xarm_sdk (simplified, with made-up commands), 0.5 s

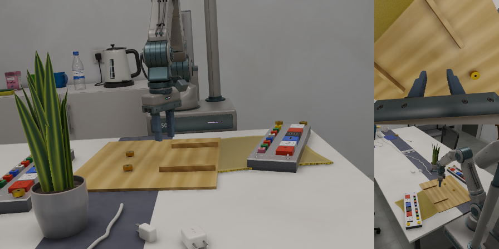R 577 -21 90, 0 0 -100, 78 -63 0, 40. Base. Camera 1643 87 355, -97 -4 -22, -3 100 -7
arm.set_servo_cartesian([576.8, -21.4, 89.5, -179.8, 0.1, 50.9])
arm.set_gripper_position(306)
base.move(0.0, 0.0, 0.0)

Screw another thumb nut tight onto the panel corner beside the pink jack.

arm.set_servo_cartesian([627.0, -115.2, 67.5, -179.8, 0.0, 76.1])
